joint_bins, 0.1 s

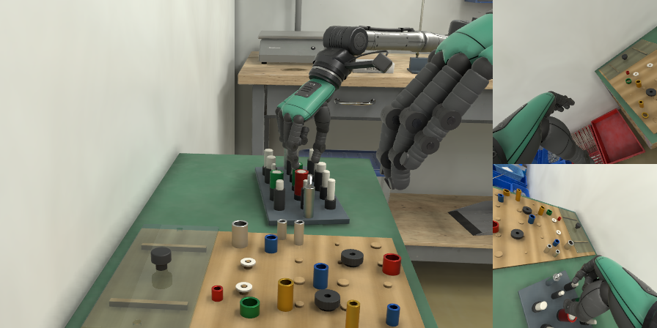R joints 125 78 -105 115 98 -58 -4, 510 -257 924, -1 -1 -100, 77 63 -2, 19, tips 15 22 124, 15 70 126, 7 43 70, -10 40 62, -22 40 56. L joints 106 79 -51 123 88 -98 41, 440 295 1094, 0 1 -100, -100 1 0, 96, tips 15 12 123, 21 -106 124, 4 -106 125, -13 -107 122, -28 -104 102. Torso joints 163. Base. Camera 603 702 1227, 1 -95 -31, -100 -1 1

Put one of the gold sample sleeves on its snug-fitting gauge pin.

129 119 128 134 121 130 146 49 128 128 128 128 128 128 128 128 128 128 128 128 128 128 129 128 129 128 129 128 128 128 255 128 128 128 128 128 128 128 128 128 128 128 128 128 128 128 128 128 128 128
